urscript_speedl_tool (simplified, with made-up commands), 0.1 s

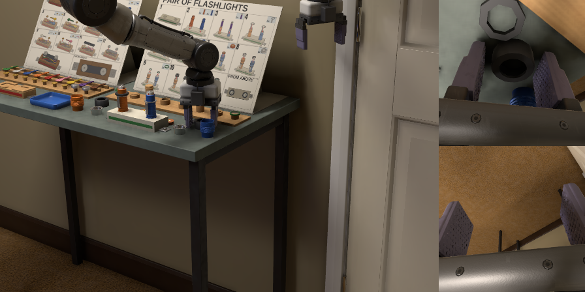R 249 402 1775, 3 100 1, 94 -3 35, 94. L -53 593 1718, 1 100 0, 99 -1 -17, 51. Base. Camera 609, 0 36 93, 100 1 0

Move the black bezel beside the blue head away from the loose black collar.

right: speedl(in_tool([0.000, 0.000, 0.000, 0.00, 0.00, 0.00]), a=5)
right: rq_move(0)
left: speedl(in_tool([0.000, 0.000, 0.000, 0.00, 0.00, 0.00]), a=5)
left: rq_move(216)
set_base([0.000, 0.000, 0.00])
